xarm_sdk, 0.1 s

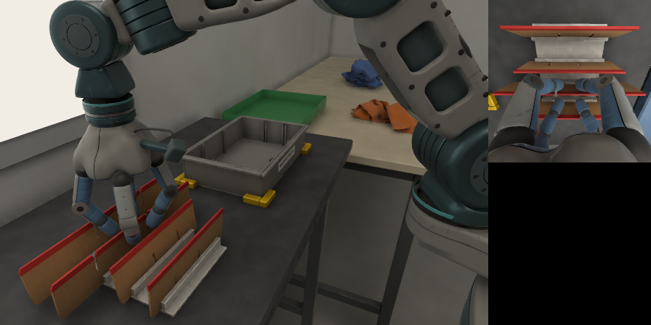R 616 186 64, 0 0 -100, 61 79 0, 37, tips 0 -28 158, 28 0 157, 0 28 157, -28 0 158. Camera 260 426 357, 49 -75 -44, -84 -54 -1
arm.set_servo_cartesian([615.7, 186.0, 63.9, 179.9, 0.1, 142.1])
arm.set_gripper_position(196)
arm.move_thumb(0.0, -27.8, 157.7)
arm.move_index(28.0, 0.0, 157.4)
arm.move_middle(0.0, 28.1, 157.5)
arm.move_ring(-28.4, 0.0, 157.6)

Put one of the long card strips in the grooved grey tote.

arm.set_servo_cartesian([616.6, 185.6, 57.8, 179.9, 0.1, 142.0])
arm.set_gripper_position(195)
arm.move_thumb(0.0, -27.2, 156.8)
arm.move_index(28.2, 0.0, 157.9)
arm.move_middle(0.0, 28.2, 157.9)
arm.move_ring(-27.5, 0.0, 157.9)
